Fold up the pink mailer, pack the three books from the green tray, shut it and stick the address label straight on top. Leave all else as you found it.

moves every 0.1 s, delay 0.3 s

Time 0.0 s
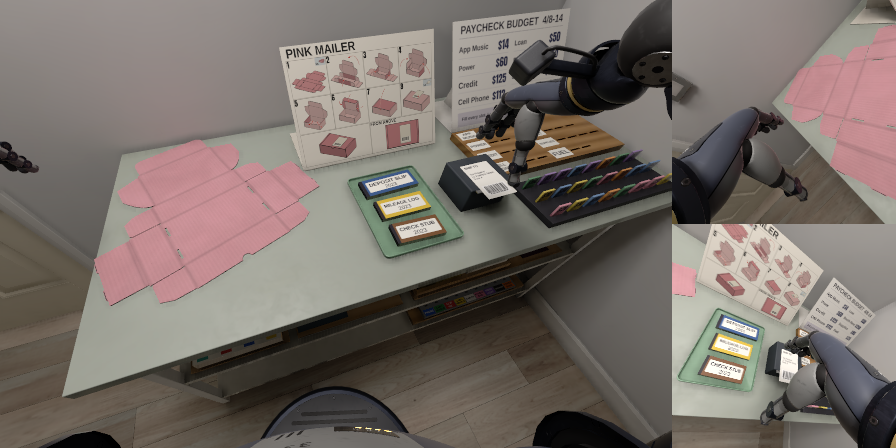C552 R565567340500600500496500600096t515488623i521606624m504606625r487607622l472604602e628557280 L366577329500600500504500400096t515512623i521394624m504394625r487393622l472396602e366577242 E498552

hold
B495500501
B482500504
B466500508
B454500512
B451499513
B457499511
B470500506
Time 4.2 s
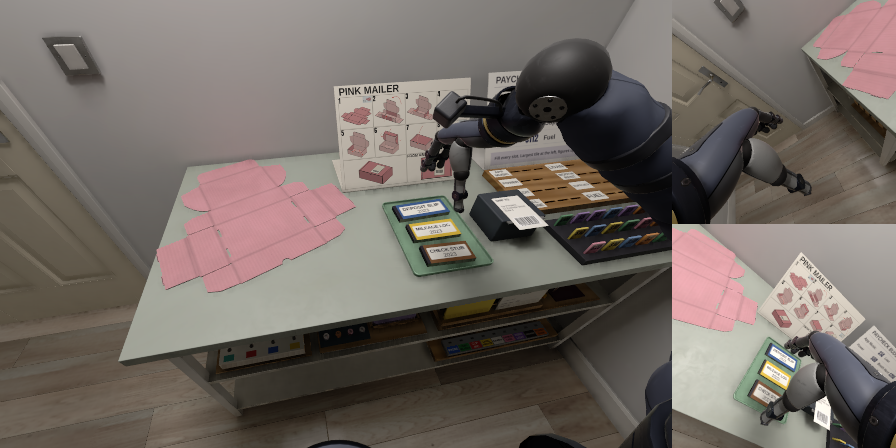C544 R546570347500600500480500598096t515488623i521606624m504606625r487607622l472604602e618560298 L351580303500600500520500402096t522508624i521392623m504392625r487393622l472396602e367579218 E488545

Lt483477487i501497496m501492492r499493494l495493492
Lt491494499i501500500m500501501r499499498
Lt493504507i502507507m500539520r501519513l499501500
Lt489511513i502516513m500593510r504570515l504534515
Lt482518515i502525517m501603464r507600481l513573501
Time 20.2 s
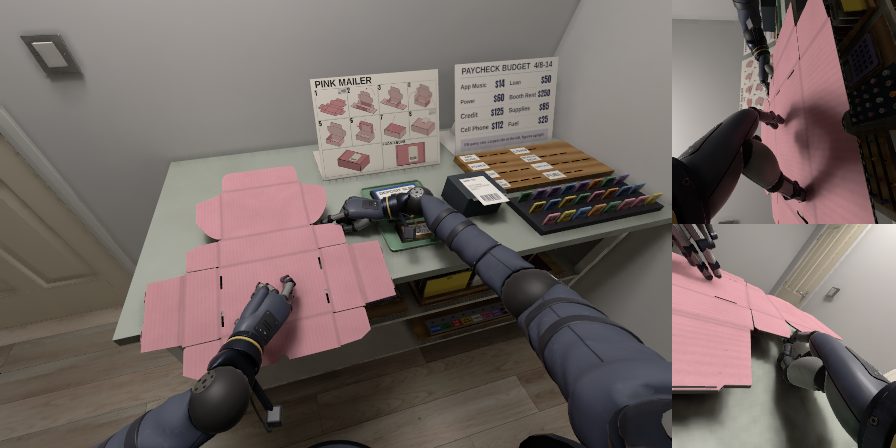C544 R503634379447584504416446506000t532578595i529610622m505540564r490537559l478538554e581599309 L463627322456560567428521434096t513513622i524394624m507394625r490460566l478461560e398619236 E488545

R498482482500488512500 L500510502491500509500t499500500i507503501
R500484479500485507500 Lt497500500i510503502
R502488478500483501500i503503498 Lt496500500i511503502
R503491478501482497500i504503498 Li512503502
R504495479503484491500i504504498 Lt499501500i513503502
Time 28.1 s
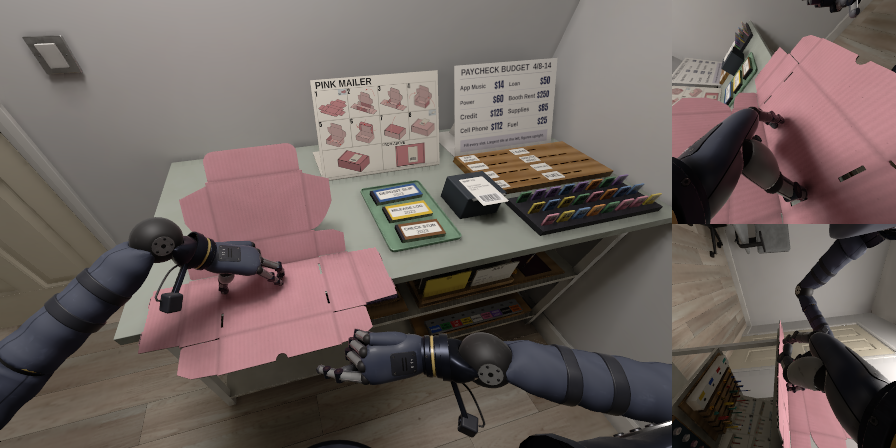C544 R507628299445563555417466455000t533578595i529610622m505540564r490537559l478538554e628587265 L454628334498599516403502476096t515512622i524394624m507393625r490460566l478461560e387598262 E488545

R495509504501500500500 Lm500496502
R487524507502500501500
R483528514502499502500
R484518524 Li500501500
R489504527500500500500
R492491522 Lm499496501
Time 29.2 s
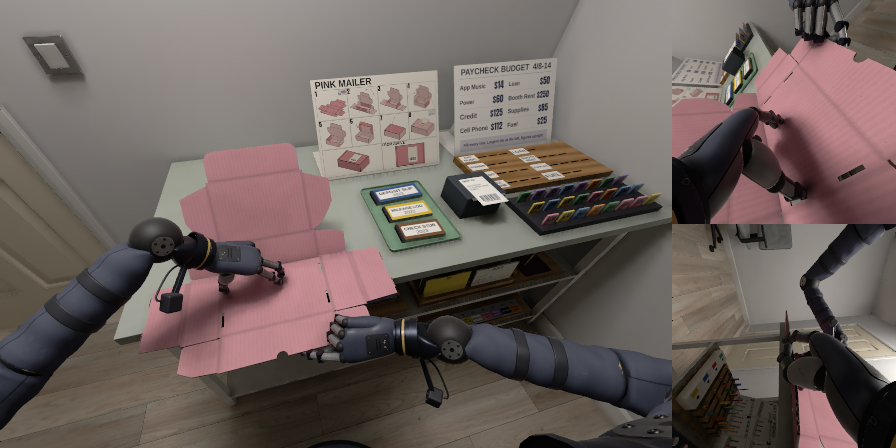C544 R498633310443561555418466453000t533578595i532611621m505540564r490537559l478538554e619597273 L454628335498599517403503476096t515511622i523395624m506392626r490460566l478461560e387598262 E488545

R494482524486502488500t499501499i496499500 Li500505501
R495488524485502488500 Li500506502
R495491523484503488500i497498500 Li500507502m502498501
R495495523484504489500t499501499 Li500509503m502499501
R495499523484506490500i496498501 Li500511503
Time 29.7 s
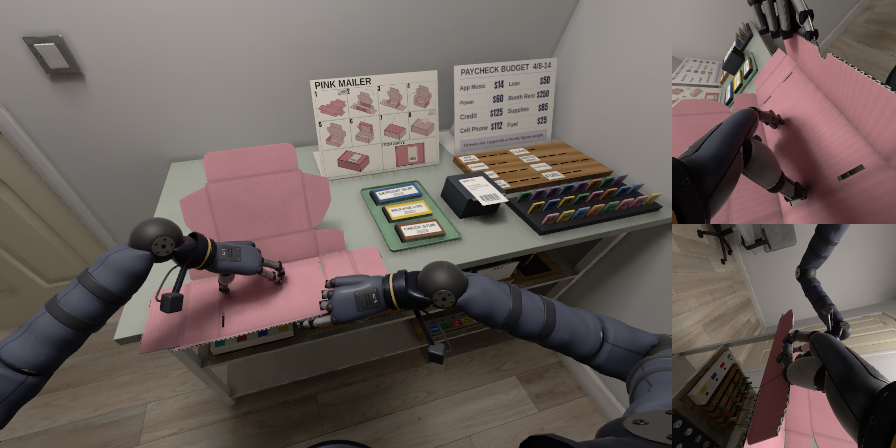C544 R496621318454578543414473458000t533577595i530611621m505541564r490537559l478538554e612599284 L454628334498599516403502476096t515511622i523396624m505393625r490460566l478461560e387598262 E488545

R496504523484507491500i496498501
R496509523484508492500t501500500 Lm502499501
R497510519488508494500i496497502
R499506512494505497500i495497502
R504500499498503499500 Li500511502
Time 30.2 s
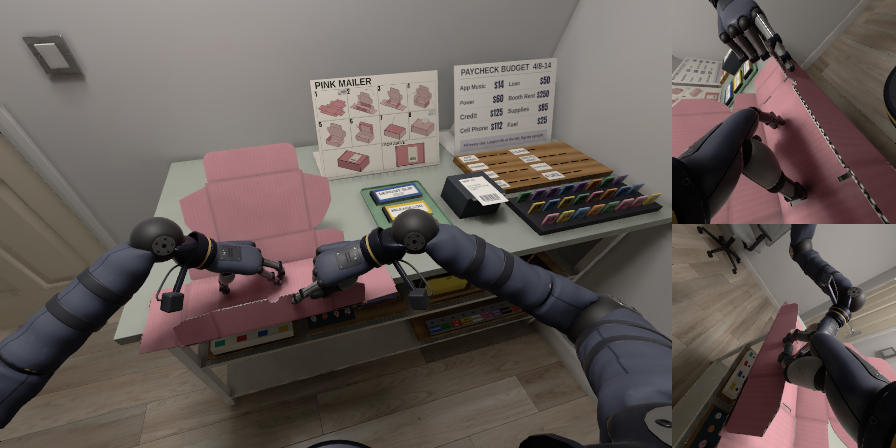C544 R495619327473594521407480470000t532579594i530611620m505541564r490537559l478538554e599598299 L454628335498599516403502475096t515511622i523397625m506393625r490460566l478461560e387598262 E488545

R511494485499504500500 Lm503499500
R518494476498506501500
R524499473497510503500i499497501 Li500512503
R531505474495512505500
R540511478493511506500i500498500 Li499513503
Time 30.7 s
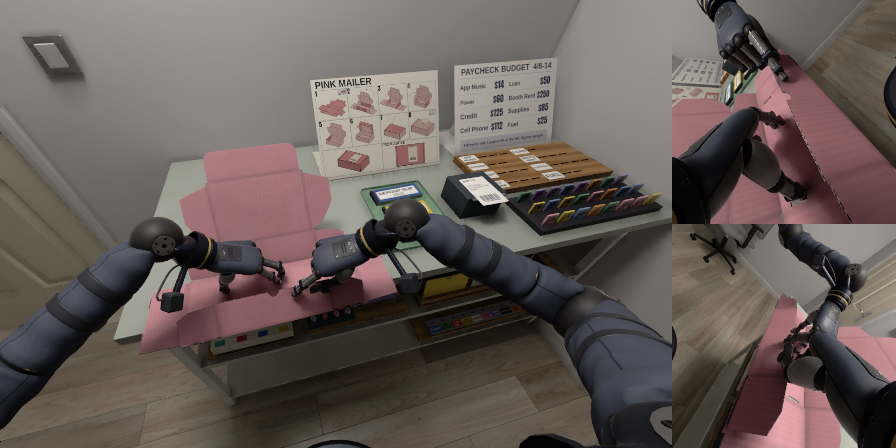C544 R496620328479597512404482480000t533578594i526611621m505541564r490537559l478538554e598598300 L455628334499599516403503475096t516511622i524397625m506393625r490460566l478461560e387598262 E488545

R547512484493510506500 Li499511503m502500501
R550508491493509505500i502501499
R549503496494507504500i503502499
R547499500495506502500 Li500510502
R540498502497506501500 Li500508502
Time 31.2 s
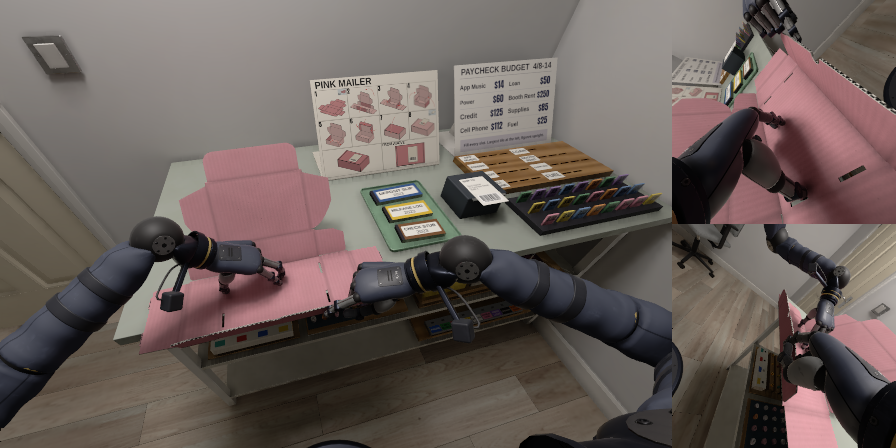C544 R514622314473596508404473500000t533578594i526607622m505541564r490537559l478538554e622588280 L454628334499599516403503475096t515511622i524398625m507393625r490460566l478461560e387598262 E488545

R523499503 Li500507501
R507501503499501500500 Li500507501
R500501502 Li500506501
Li500507502
Li500510502m501501500
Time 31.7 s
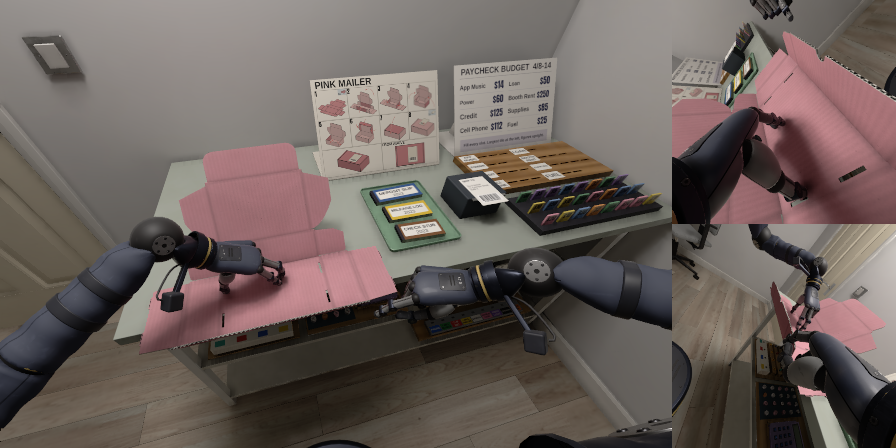C544 R536621313469595505406469513000t533578594i529609621m505541564r490537559l478538554e634557268 L454628335499599516403503475096t515511622i523398626m507393625r490460566l478461560e387598262 E488545

hold
Li500509502
Li500510502
Li500511503
R499501502
R492505503 Lm501502501
R484511504500501501500
R479514504500502501500
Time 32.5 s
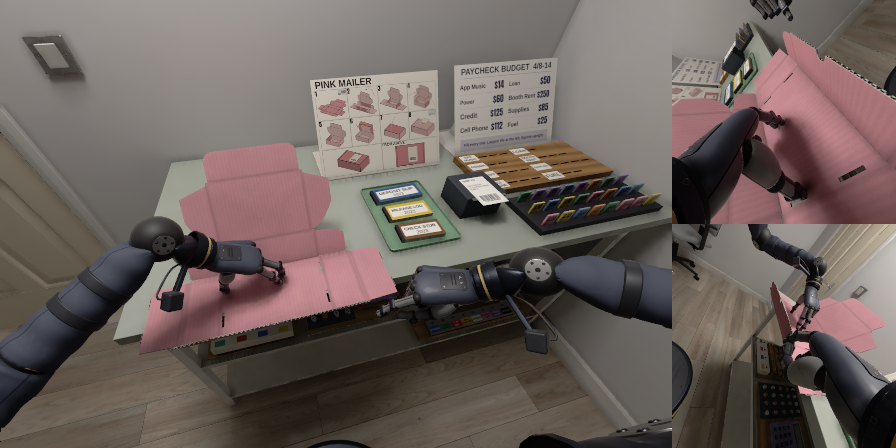C544 R536621313469595505406469513000t533578594i529609621m505541564r490537559l478538554e634557268 L454628334499599516403503476096t515511622i523397625m507393625r490460566l478461560e387598262 E488545

R478512505500502501500
R485505513500501501500
R493497523500500502500
R496494528500499502500
R494495529500497501500i500500501 Li501510502
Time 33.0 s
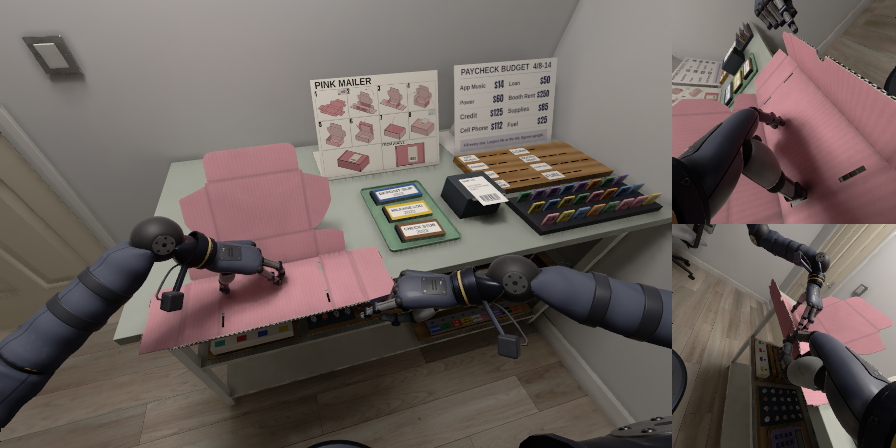C544 R527626314468595505407468515000t533578594i529609621m505541564r490537559l478538554e631572270 L454628334499599516403503476096t515511622i523398626m507393625r490460566l478461560e387598262 E488545

R489496528500495500500
R485498526500493500500i499501500
R481500522500491500500i498502499 Lm501502500
R477501518499490500500
R473503511500489500500i498503499 Lm500502500
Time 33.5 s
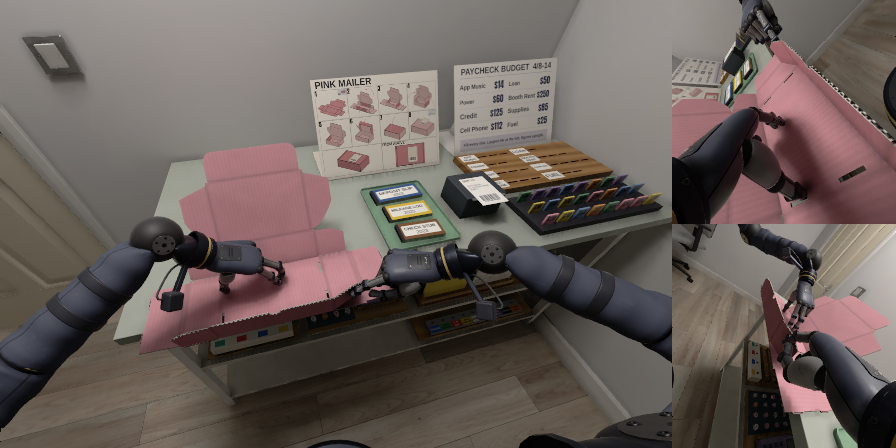C544 R523624326466594504407466510000t533578594i530608622m505541564r490537559l478538554e624585277 L454628335499599516403503476096t515511622i523398625m507393625r490460566l478461560e387598262 E488545

R472504505500487500500
R473506498500485500500 Li501511502
R475508493500484500500i500502499
R479511487500484499500i501502499
R483512484500485500500 Li501512503m500502501
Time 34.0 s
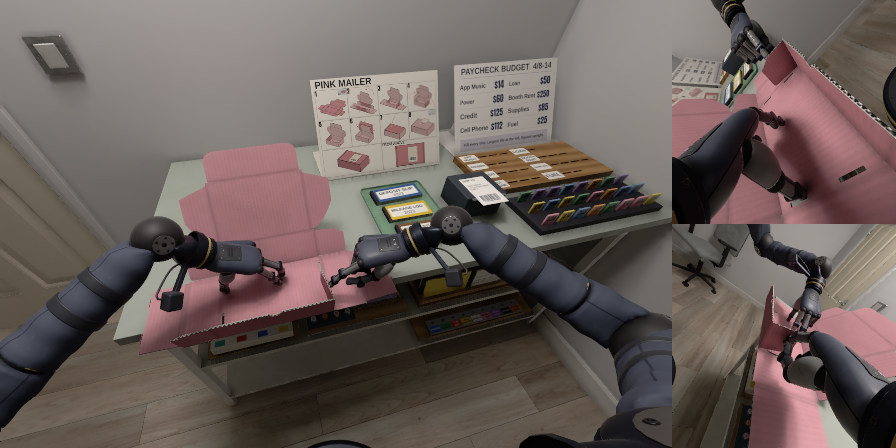C544 R511624333466594497407465491000t533578594i528609622m505541564r490537559l478538554e609597290 L454628334499599516403503476096t515511622i523398625m507394625r490460566l478461560e387598262 E488545

R490509488500490500500i501500500 Li501513503
Ri501500500 Li501512503
R504496508500505498500i502500500 Li501511502
R511489517500512497500i502499500
R518485522500511498500
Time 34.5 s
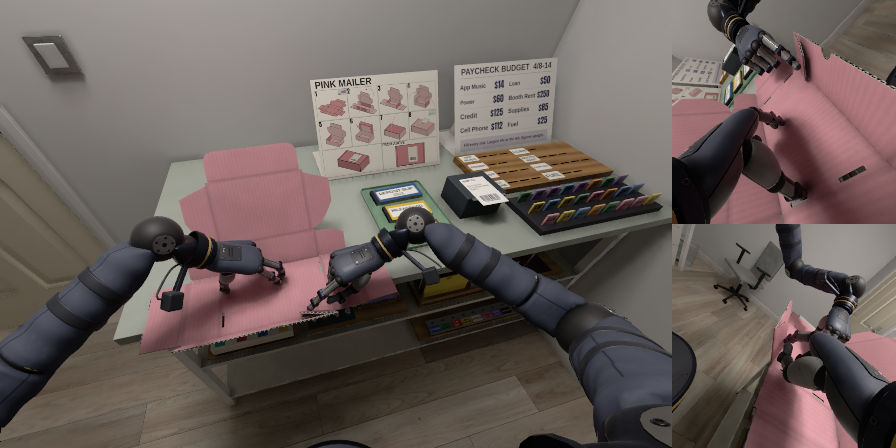C544 R501628326468594488412466467000t533578594i528611621m505541564r490537559l478538554e598602296 L455628334499599516403503476096t515511622i523398625m507394625r490460566l478461560e387598262 E488545

R523486523500506499500 Lm499502501
R531491526500503498500i499500500 Li502512503
R538495529501501497500
R538498535 Lm499501501
R534499540500500498500 Li502510502
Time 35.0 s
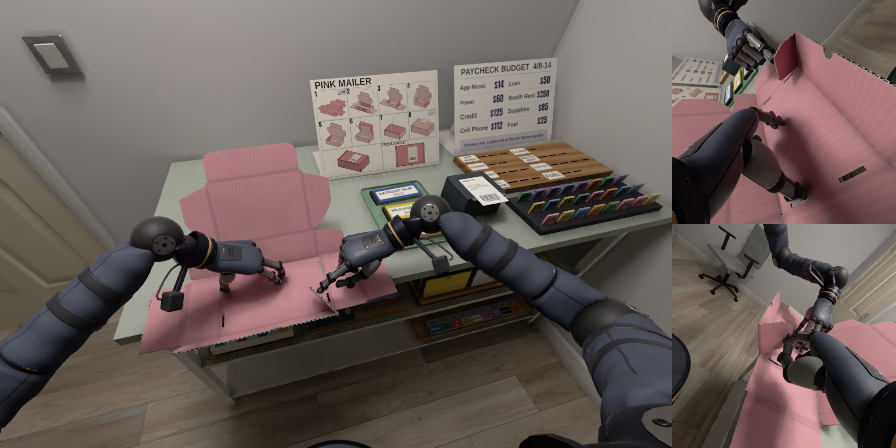C544 R508623333469595493408469478000t533578594i530610621m505541564r490537559l478538554e603598296 L455628334499599516403503476096t515511622i523398625m507394625r490460566l478461560e387598262 E488545

R527501545
R520501548 Lm499501500
R508503551
R496504552500502500500
R487506551
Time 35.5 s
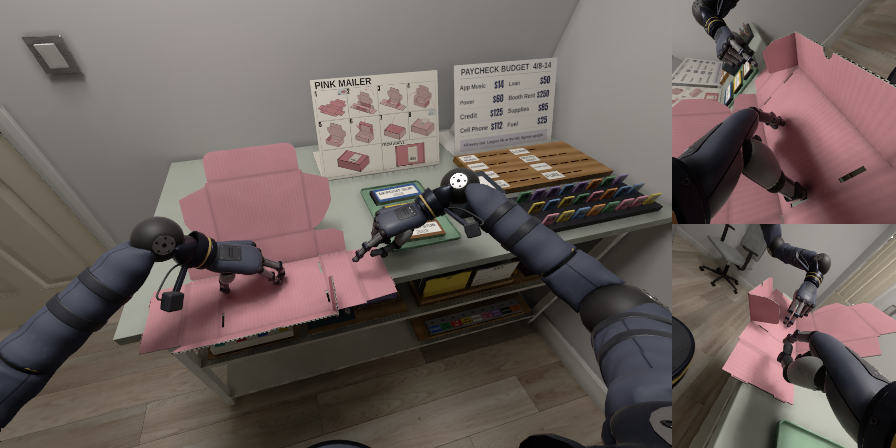C544 R526621352472596494406472479000t533578594i529610621m505541564r490537559l478538554e604592300 L455628334499599516403503476096t515511622i523398625m507394625r490460566l478461560e387598262 E488545

R483506549500502500500 Li502511502
R477509531500501501500
R472512510e479499509 Lm499500500
R470514496501499500500e489507502 Li502513503
R471511492501498500500e492508499
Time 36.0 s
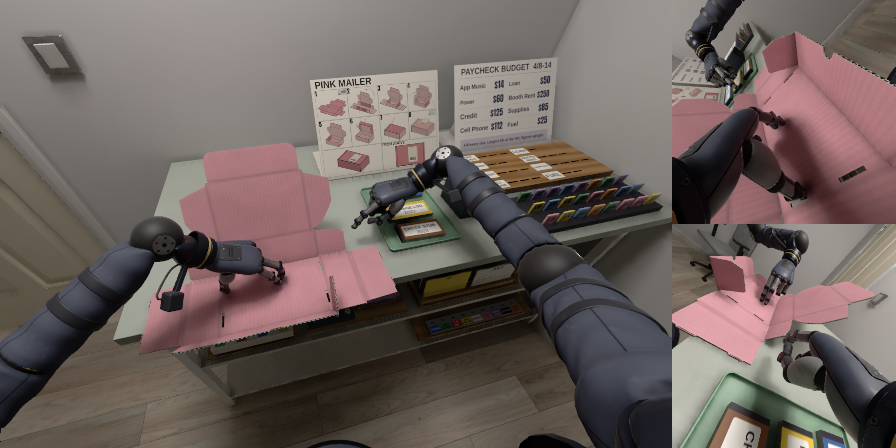C544 R525622378471595494406470481000t533578594i529610621m505541564r490537559l478538554e583588316 L455628334499599516403503476096t515511622i523398625m506394625r490460566l478461560e387598262 E488545

R480504487500498499500
R493494483500499498500 Li502511502m501500500
R503488480501500497500
R506487478501500497500
R506492477500501498500i501500500
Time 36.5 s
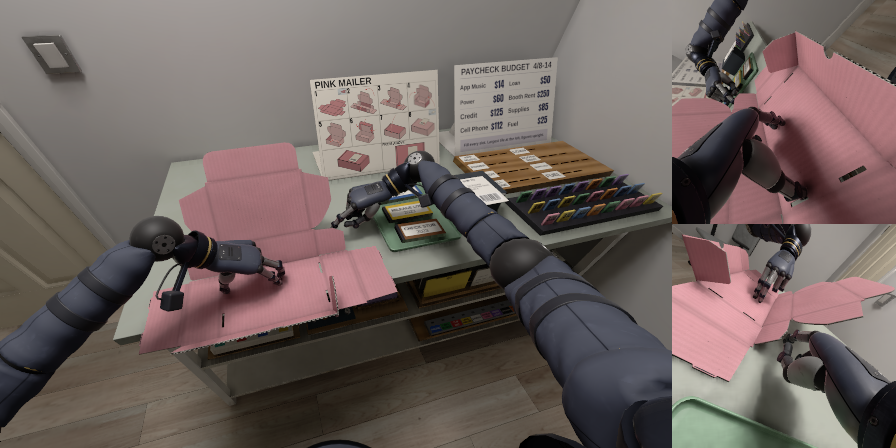C544 R511626376471595493407470479000t533578594i529610621m505541564r490537559l478538554e577589317 L455628334499599515403503475096t516511622i524398625m505394625r490460566l478461560e387598262 E488545

R504498475499502499500
R499503474499506501500 Lm501500500
R494506475499510504500i502501500
R489507477499513504500
R484506479499515503500e519507480
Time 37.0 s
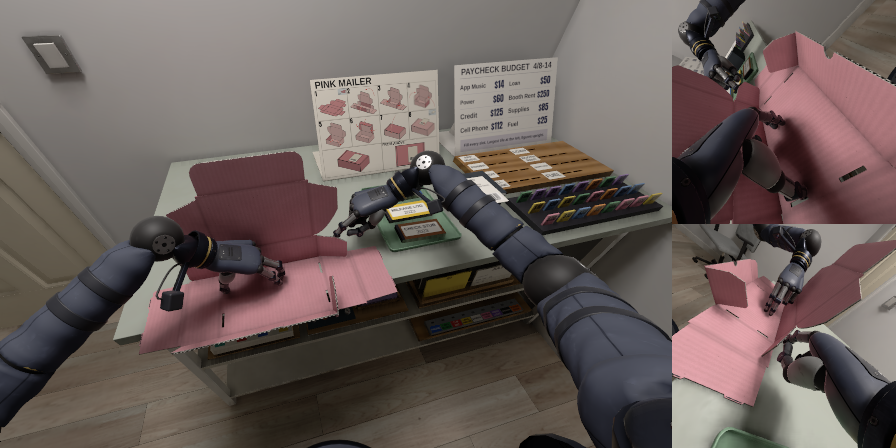C544 R514621364475597495405475480000t533578594i528609621m505541564r490537559l478538554e590592310 L454628334499599515403503475096t516511622i524398625m506394625r490460566l478461560e387598262 E488545

R481504484499517503500
R479504489500518501500i501502499
R477505495500518500500
R475507499500517501500
R476511504500515501500 Lm500500501
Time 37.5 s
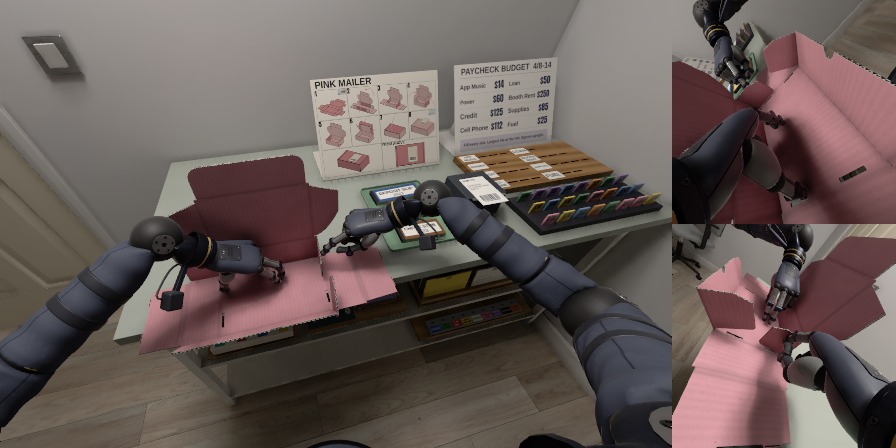C544 R507623352470595502405470505000t533578594i529609622m505541564r490537559l478538554e600597299 L454628335499599515403503475096t516511622i524398625m507394625r490460566l478461560e387598262 E488545

R478514509500512500500
R485511509500507500500
R494506505500503500500
Ri499501500
Ri499500500 Lm499500500
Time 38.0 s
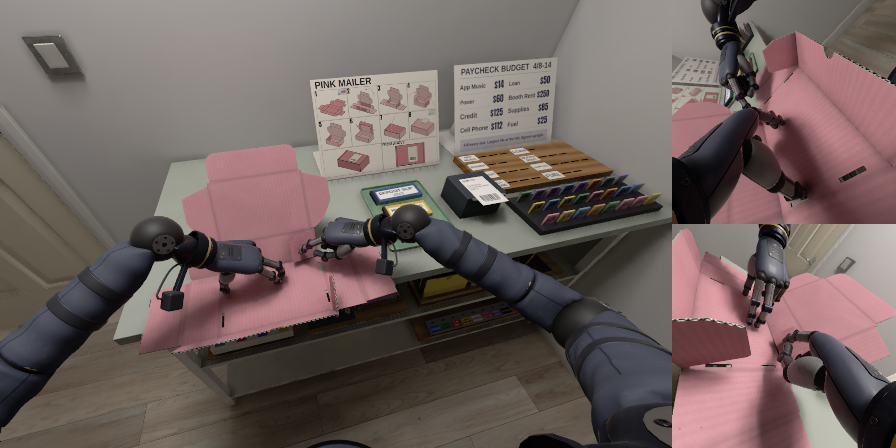C544 R496626351470595510410469530000t533578594i530610621m505541564r490537559l478538554e596602298 L454628335499599516403503475096t516511622i524398625m507394625r490460566l478461560e387598262 E488545

hold
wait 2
R501503502i499499501
hold
hold
Ri499499500
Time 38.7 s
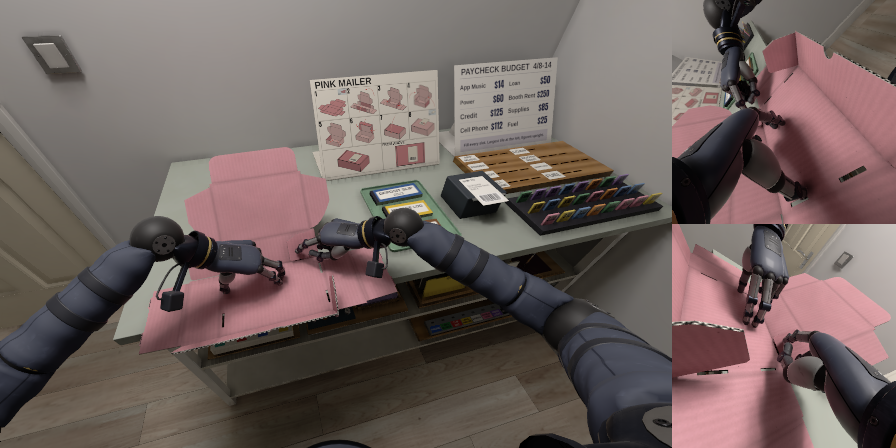C544 R493628352471595512411469534000t533578594i529611621m505541564r490537559l478538554e595603298 L454628334499599516403503475096t516511622i524398625m506393625r490460566l478461560e387598262 E488545

Ri499498500
Ri499500500
Ri499499500
R501501502
R510494497500498501500
R522485493501495503500
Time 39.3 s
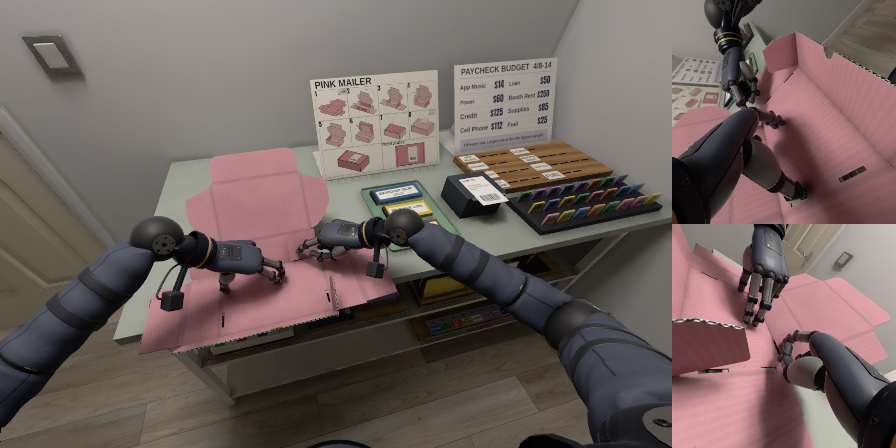C544 R494628352471595512411469534000t533578594i529610621m505541564r490537559l478538554e595603298 L454628334499599516403503475096t516511622i524398625m506393625r490460566l478461560e387598262 E488545

R529481498500492503500i500499501 Li501511503
R529481507500490501500i501500500 L499515498
R524479517500489500500 L495498495497499504500
R518477522499490500500 L491476492497498502500
R512473524499492500500i500501500 L489456492498497501500t502500500
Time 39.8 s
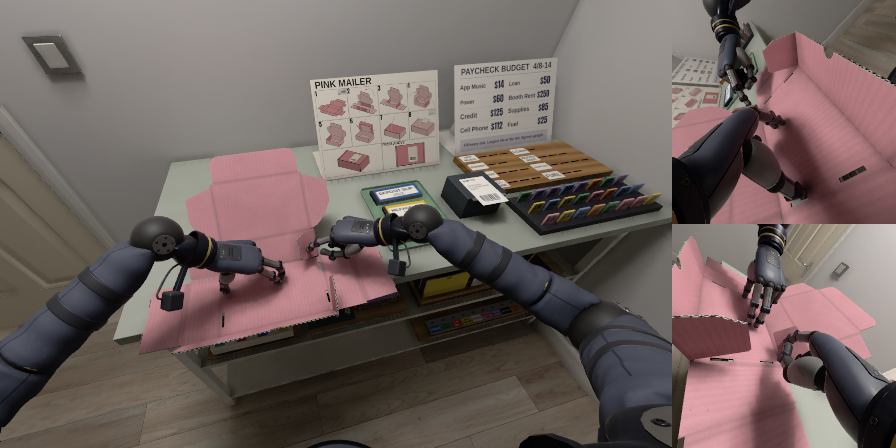C544 R501623350467594510410466528000t533578594i528609621m505541564r490537559l478538554e603598296 L454628335499599516403503475096t515511622i523398625m506393625r490460566l478461560e387598262 E488545

R506472521500493499500 L490448489499497499500t498503500i500492498m501500500
R491477503500493495500 L484459480499496497500i499487497
R473483482500491489500 L476474470499494494500t497503500i499488497
R463486470500490486500 L469489462499492493500
R462485468501491485500 L466499458499491493500
